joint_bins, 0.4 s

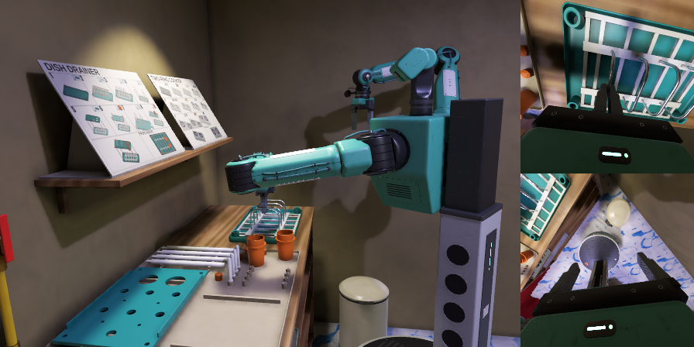R joints 162 37 -132 121 -39 79 -123, 399 -179 425, 0 0 -100, 0 -100 0, 110. L joints 78 50 -84 105 81 -89 91, 572 259 106, 1 1 -100, 60 -80 0, 4. Torso joints 601. Base. Camera -530 1232 546, 74 -64 -19, -66 -75 -4

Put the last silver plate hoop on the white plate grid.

128 128 128 128 128 128 128 255 125 128 127 127 125 131 128 1 128 128 128 128
